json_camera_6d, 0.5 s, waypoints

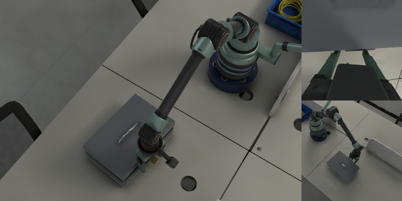R 2 189 1351, 2 44 90, 72 -63 29, 62. Camera 1326, 3 -50 -87
{"arm": {"position": [0.002, 0.189, 1.351], "rotation": [-0.689, -0.644, 0.332, 0.724, -0.627, 0.287], "gripper": 0.062}}

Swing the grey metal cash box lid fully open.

{"arm": {"position": [0.014, 0.164, 1.340], "rotation": [-0.768, -0.568, 0.298, 0.640, -0.654, 0.404], "gripper": 0.080}}
